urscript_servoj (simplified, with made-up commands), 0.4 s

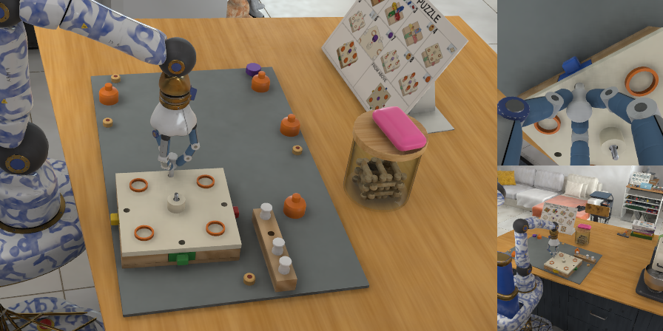R joints 12 -6 -4 121 -1 66 52, 355 -89 98, -1 -1 -100, 38 -92 0, 14, tips 0 -17 146, 14 7 146, -11 6 146. Torso joints 432. Base. Camera 17 -1304 1152, 30 71 -64, 94 -32 9
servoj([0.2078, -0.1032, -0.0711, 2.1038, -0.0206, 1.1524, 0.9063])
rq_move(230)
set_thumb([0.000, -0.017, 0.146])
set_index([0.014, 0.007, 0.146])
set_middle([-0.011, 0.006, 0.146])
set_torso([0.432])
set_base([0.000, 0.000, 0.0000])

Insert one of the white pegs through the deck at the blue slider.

servoj([0.2088, -0.0922, -0.0728, 2.1284, -0.0205, 1.1163, 0.9044])
rq_move(255)
set_thumb([0.000, -0.008, 0.142])
set_index([0.004, 0.002, 0.141])
set_middle([-0.001, -0.001, 0.140])
set_base([0.000, 0.000, 0.0001])
